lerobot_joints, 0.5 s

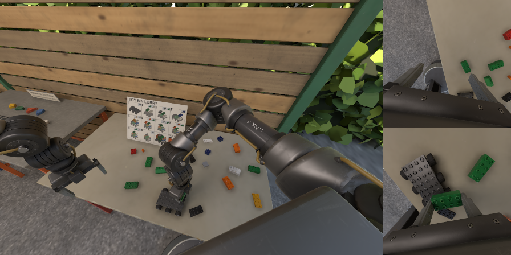R joints 86 2 -119 117 -66 -17 -19, 349 -59 71, 0 0 -100, 67 -74 0, 63. L joints 110 38 -128 115 -61 4 -166, 473 296 190, 0 0 -100, 52 -85 0, 110. Torso joints 791. Base. Camera 128 -26 711, 68 -24 -70, -33 -94 0
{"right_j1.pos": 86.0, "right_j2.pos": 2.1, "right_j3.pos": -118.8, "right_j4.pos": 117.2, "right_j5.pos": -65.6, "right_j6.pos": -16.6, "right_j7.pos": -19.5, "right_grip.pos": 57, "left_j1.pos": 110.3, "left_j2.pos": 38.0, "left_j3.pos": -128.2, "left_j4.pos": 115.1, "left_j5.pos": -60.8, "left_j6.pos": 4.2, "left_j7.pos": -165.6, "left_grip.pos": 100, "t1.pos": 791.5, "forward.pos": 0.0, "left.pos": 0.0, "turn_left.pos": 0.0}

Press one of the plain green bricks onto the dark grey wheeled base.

{"right_j1.pos": 84.1, "right_j2.pos": -5.8, "right_j3.pos": -118.6, "right_j4.pos": 110.7, "right_j5.pos": -65.6, "right_j6.pos": -15.2, "right_j7.pos": -30.3, "right_grip.pos": 47, "left_j1.pos": 110.3, "left_j2.pos": 38.0, "left_j3.pos": -128.2, "left_j4.pos": 115.1, "left_j5.pos": -60.8, "left_j6.pos": 4.2, "left_j7.pos": -165.6, "left_grip.pos": 100, "t1.pos": 791.6, "forward.pos": 0.1, "left.pos": 0.0, "turn_left.pos": 0.0}
